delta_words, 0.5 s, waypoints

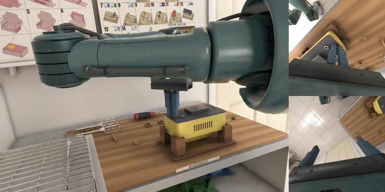R 485 -23 615, 0 100 0, -99 0 16, 110. L 67 199 554, 0 100 0, -84 0 54, 7. Base. Camera 1213, -2 25 97, 100 9 0

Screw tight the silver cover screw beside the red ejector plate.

R right 0 L right 0 tipaway 0 open 15 B500500500
